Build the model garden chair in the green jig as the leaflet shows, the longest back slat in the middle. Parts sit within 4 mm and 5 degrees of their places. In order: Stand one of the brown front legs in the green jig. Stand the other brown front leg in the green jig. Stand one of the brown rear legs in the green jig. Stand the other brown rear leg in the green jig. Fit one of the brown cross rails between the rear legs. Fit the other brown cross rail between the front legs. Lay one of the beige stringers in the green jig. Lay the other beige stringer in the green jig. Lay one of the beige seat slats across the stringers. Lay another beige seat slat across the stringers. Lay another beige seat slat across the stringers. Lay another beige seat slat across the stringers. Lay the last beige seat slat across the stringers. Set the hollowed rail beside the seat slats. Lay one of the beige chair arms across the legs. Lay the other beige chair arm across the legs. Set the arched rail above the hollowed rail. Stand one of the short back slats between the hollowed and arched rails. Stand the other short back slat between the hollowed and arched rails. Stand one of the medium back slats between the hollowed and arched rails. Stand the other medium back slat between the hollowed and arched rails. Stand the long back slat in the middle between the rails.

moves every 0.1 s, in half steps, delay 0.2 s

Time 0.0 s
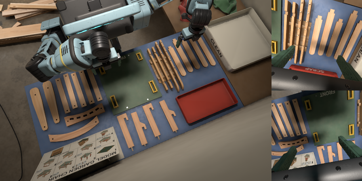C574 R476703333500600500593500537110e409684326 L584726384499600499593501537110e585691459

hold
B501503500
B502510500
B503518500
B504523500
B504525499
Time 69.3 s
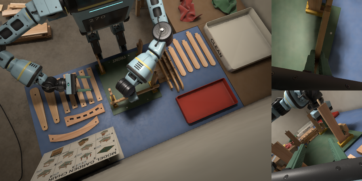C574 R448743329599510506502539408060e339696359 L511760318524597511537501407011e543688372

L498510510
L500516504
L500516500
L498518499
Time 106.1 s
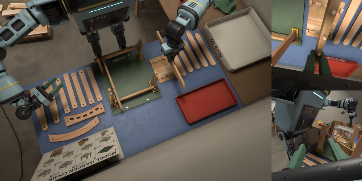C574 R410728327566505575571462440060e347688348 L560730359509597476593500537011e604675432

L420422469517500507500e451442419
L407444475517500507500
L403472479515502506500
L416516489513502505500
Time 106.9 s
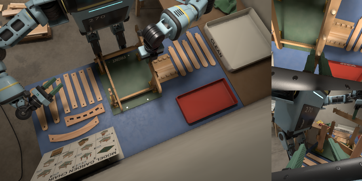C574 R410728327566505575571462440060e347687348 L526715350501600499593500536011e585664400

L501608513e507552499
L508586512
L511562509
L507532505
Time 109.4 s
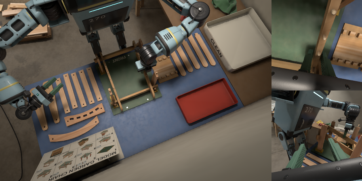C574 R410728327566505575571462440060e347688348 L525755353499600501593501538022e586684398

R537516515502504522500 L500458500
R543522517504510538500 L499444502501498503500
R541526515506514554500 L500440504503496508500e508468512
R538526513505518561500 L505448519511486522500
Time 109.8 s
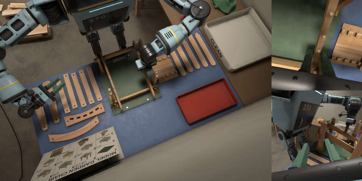C574 R414730328567511574573469439042e347687348 L525751353499600501593501538022e587682398

R536524513505522562500 L510460532515476538500
R536524513505528561500e488480513 L521482539520470547500
R534524512506530559500 L527496539523468550500
R531524513507532557500 L530502536524468553500
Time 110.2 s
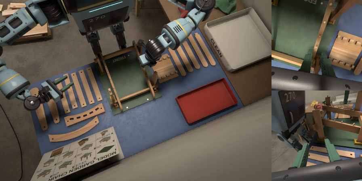C574 R423735331566536566570504429042e344684351 L526739357482598507587513547022e593679406

R531524513507536557500 L534502533524468551500
R530524512506538554500 L536500532524470551500
R530524512503540551500e507492492 L536498532524470551538
R527524513502542548500e511498489 L536498532526470552500
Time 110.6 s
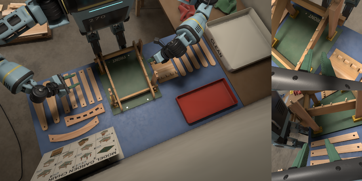C574 R430741334559561553542534416042e343680352 L533738365444582514564532570022e602688424

R525524512502544548500e512494486 L536496532526472552500
R523528514501546546500 L538494533526474552500
R519530512500546541500e525494476 L538494535526474554500
R515532511499546539500 L536494539526478554500
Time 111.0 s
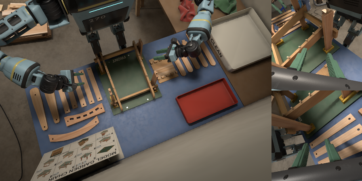C574 R436746337546580538499544410042e346679349 L541738372414551511532535588058e605695440

R512532507496546537500 L536492539523482550500
R511532505493548534500 L537494537516486539500
R511534505493548532500e544500466 L531498534512492524500
R510532502492548531500e549504464 L518498520504496510500
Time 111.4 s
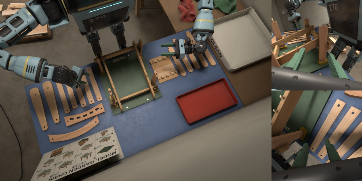C574 R440753339531592524457536417042e353677343 L550736380401512500503524597060e606699451

R511534500490548529500 L504500506501500503500
R511536500489548528500
R511540500487548527500
R513542501490538520500
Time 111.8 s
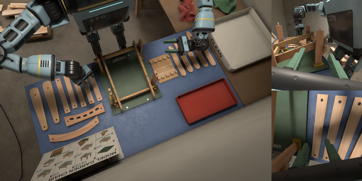C574 R443760340515598510424518438042e364676335 L555736385400501497497519598060e605700455

R511542500493524512500
R506526500496512505500 L500500500
hold
hold
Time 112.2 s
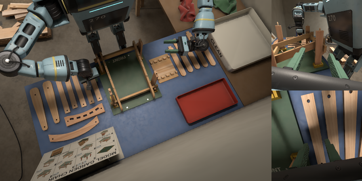C574 R445770340500600500408500461042e377680328 L554736385400501497497519598060e605700455

R498514499
R498526499e510510497
R500530500e512512496
R500528500500500500500e510514497
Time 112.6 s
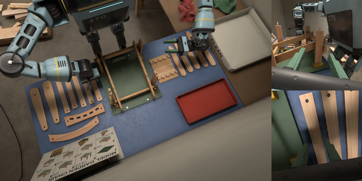C574 R445772340500600499407500463042e378681328 L554736385400501497497519598060e605700455

R499526502
R499522502
R500512500
R500504500500500500460
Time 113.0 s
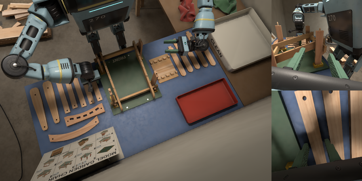C574 R445777340500600500407500463042e380684327 L555736385400501497497519598060e605700455

R500500500500500500460
R500500500500500500462
hold
R500496500
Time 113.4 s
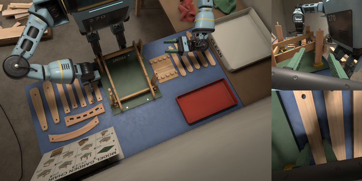C574 R445780340500600500407500462031e381685327 L554736385400501497497519598060e605700455

R500482500
R498462499
R497440501502492501500
R497422503504480502500e486448507
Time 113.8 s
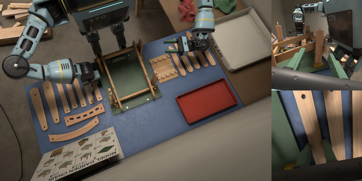C574 R445778340500600500407500462031e380684327 L554736385400501497497519598060e605700455

R498410506506466502500
R500406506507454503500
R508410507510448502500
R514420508510450502500
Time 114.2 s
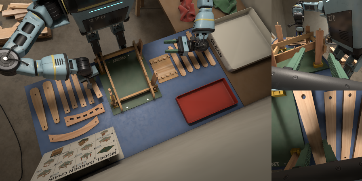C574 R445764340500600501412500453031e376674329 L554736385400501497497519598060e605700455

R519438506508460501500e519466501
R522460505506474500500
R514482502503486499500
R504496500
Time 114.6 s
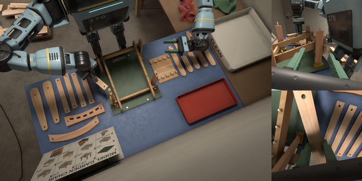C574 R447744342497600508437504422031e377665330 L554736385400501497497519598060e605700455

R500500500500500500500
hold
R503498499502498501500
R519490501504488502500
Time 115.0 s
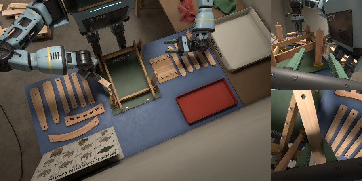C574 R449742342497600509442505419031e378664330 L554736385400501497497519598060e605700455

R540482503504474500500
R565478505510460497500
R585480503512450496500
R596488503513444495500e602506483
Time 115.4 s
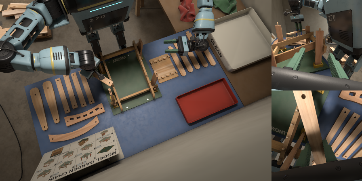C574 R454740343495599510451507413031e383663328 L554736385400501497497519598060e605700455

R602496505514442493500e604510489
R602496505514440493500
R602498505513442490500
R598508508513448490500
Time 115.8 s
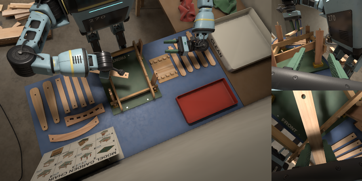C574 R474737343493598518490517402031e404664325 L554736385400501497497519598060e605700455

R589518509512456492500
R561530510507472494500
R528538511502486496500
R508526507
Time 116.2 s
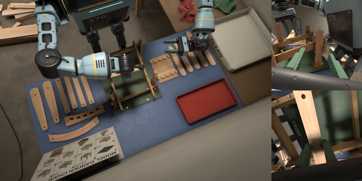C574 R496738344490596525530526408031e426672326 L554736385400501497497519598060e605700455

R500508500501500498500
hold
R500500500
hold
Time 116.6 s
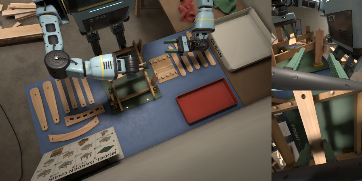C574 R499744346490596525536527411031e430675326 L554736385400501497497519598060e605700455

R498508504
R498514506
R498516506
R498514504
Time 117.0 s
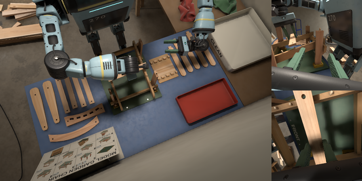C574 R499744346490596525536527411031e430676326 L555736385400501497497519598060e605700455

R498514504
R498514504
hold
R500502500
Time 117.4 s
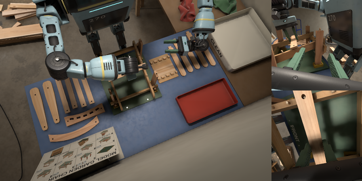C574 R499748347490596525536527411031e430678326 L554736385400501497497519598060e605700455

hold
hold
R500502500502500501514
R500502500500500500511
hold
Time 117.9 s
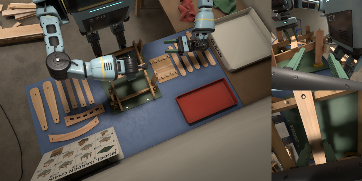C574 R499749347490596525536527411031e430678326 L554736385400501497497519598060e605700455

R500498500
R500496500
R502478494
R501458487500502500507e496472500
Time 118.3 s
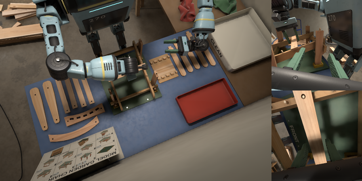C574 R499749347490596525536527411045e430678326 L554736385400501497497519598060e605700455

R485442479497510501500e479458498
R463438474496522505500
R435454473491540505500
R410480478488556508500
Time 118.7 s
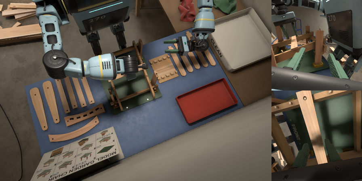C574 R498741345491596525533526409042e428673326 L555736385400501497497519598060e605700455

R398504484488562508500
R397518492488562508500
R400532496486564507500e404490508
R405540495487564505500e410496513
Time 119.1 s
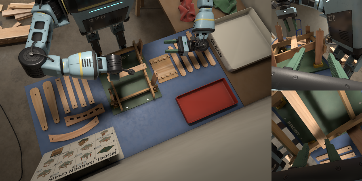C574 R480735340495598520495520402042e408666324 L554736385400501497497519598060e605700455

R409548495487564505500e414506514
R410558493487564505500e420516517
R417564487488564504500e423526518
R422570485488564502500e431534519
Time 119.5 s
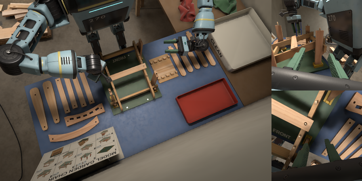C574 R458744340498599512448509415042e387665327 L554736385400501497497519598060e605700455

R428576486488560502500e436542519
R435576484488552502500e440558521
R451568487493534501500
R469552492496516500500
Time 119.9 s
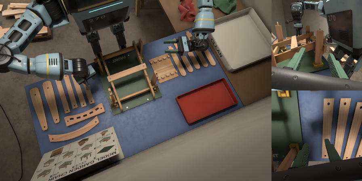C574 R441759337500600503415502448042e371673331 L554736385400501497497519598060e605700455

R486526497
R498508499
hold
hold
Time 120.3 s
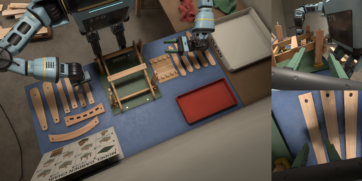C574 R433771335500600499407500463042e365681334 L554736385400501497497519598060e605700455

R500512500
R502526501e505524498
R502530501502500501500e501526498
R500528500e503524499
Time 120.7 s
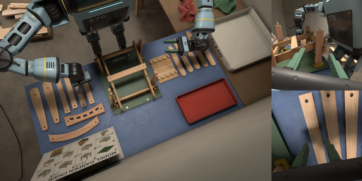C574 R433772335500600499407499463042e365681334 L554736385400501497497519598060e605700455

R500526500
R500522500
R500512500
R500504500500500500460
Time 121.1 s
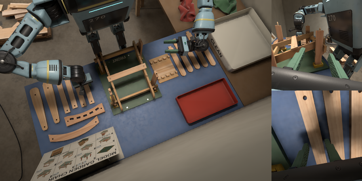C574 R433778335499600500407499463042e366687333 L554736385400501497497519598060e605700455

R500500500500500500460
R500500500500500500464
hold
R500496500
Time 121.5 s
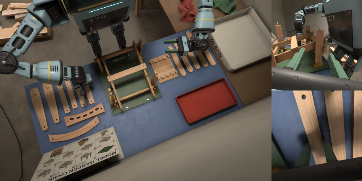C574 R433780335499600500407499463031e366688333 L554736385400501497497519598060e605700455

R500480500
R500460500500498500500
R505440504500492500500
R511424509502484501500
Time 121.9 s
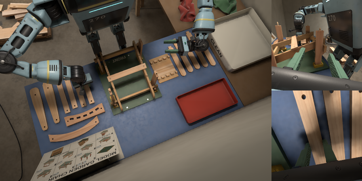C574 R433777335499600500407499462031e366687333 L554736385400501497497519598060e605700455

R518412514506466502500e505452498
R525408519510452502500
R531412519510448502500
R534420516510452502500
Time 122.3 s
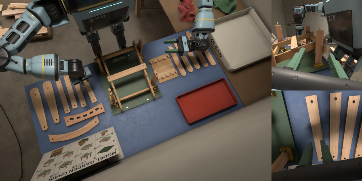C574 R436759337499600502416500445014e365679334 L554736385400501497497519598060e605700455

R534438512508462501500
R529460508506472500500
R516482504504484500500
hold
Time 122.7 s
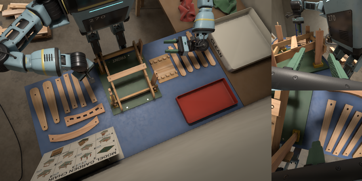C574 R444743341496600508438504421000e370671332 L555736385400501497497519598060e605700455

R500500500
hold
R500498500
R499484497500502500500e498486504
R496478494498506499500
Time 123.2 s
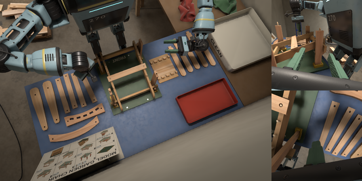C574 R445742341496600509442505419000e372670331 L554736385400501497497519598060e605700455

R494506493496514500500
R491544496496524500500
R484570496494534500500
R478584495490542498540
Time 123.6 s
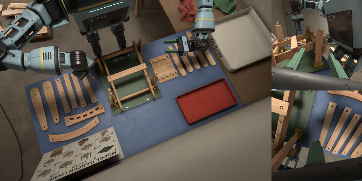C574 R444740340497600508438504422000e371668332 L554736385400501497497519598060e605700455

R468590489490546498540e477544508
R462590482490544498540e469540511
R472574484494528498526e482534508
R486554492498510499500e495526502
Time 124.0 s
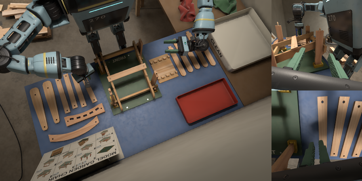C574 R439758339499600502417500444019e368677332 L555736385400501497497519598060e605700455

R495528496e500512500
hold
hold
hold
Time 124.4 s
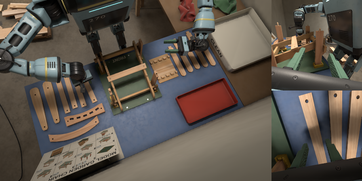C574 R435770336500600500411499455045e366683333 L555735385400501497497520598060e605700455

R500514500
R500526500
R500530500
R500528500499500497500
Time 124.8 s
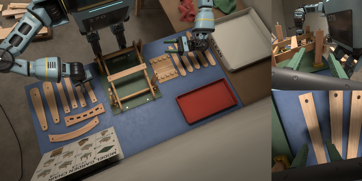C574 R435772336500600500411499455045e366684333 L554736385400501497497519598060e605700455

R499526502
R500522500
R500512500
R500504500500500500460
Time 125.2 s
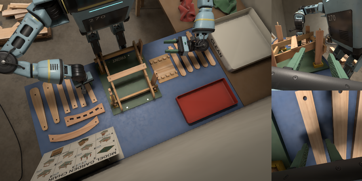C574 R435777336501600499411500455045e367687333 L555736385400501497497519598060e605700455

R500500500500500500460
R500500500500500500463
hold
R500496500
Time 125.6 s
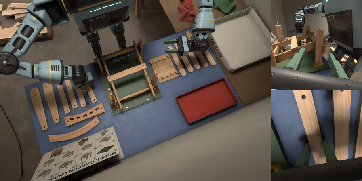C574 R435780336500600499411500455031e367688333 L554736385400501497497519598060e605700455

R500480500
R502462501500498500500e497476501
R505440504501492503500
R510424506503484503500
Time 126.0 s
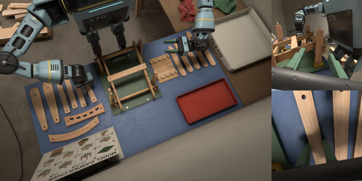C574 R435778336501600499411500455031e367687333 L555736385400501497497519598060e605700455

R518412509506468502500
R525408512509456504500
R533410516510452502500e525450491
R535420514510454502500e532452490
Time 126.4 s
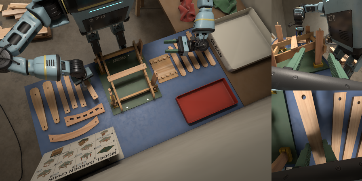C574 R437762338499600501418500443031e366679333 L554736385400501497497519598060e605700455

R530438510508462501500e532466491
R524458505506474500500
R512480503504486500500
R504494502
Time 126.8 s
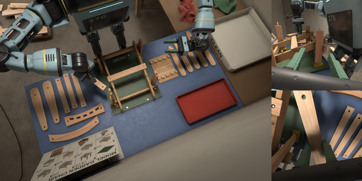C574 R445744340497600507442504419031e372669331 L555736385400501497497519598060e605700455

hold
hold
R516486502503488499500
R539474505505476498500
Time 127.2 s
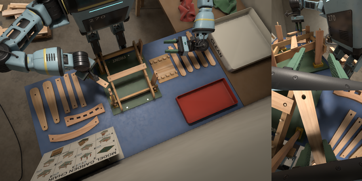C574 R446742341496600509447506416031e374668331 L554736385400501497497519598060e605700455

R567472506507462499500
R589480510512450498500
R600490519512446496500e609498478
R602496531514444493500e610504485
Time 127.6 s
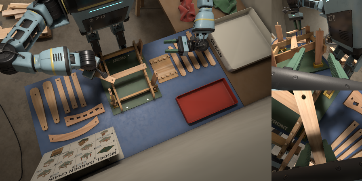C574 R457737342495599513467510406031e382666328 L554736385400501497497519598060e605700455

R599492543515442491500e605510491
R591490552515446491500e602516499
R583492560514452493500e597516505
R572502562511460494500e585516509
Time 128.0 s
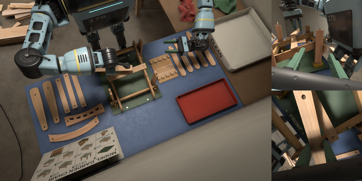C574 R479735349492598520510521403031e407667324 L554736385400501497497519598060e605700455

R547518549507476494500
R524526531503490497500
R507520514
hold
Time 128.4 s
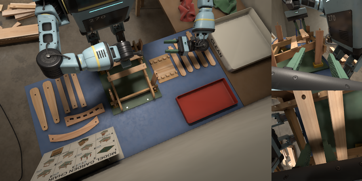C574 R493737361490596525535527410031e425671325 L555736385400501497497519598060e605700455

hold
R498508504501500498500
R498514506503500499500
R496516505503500499500
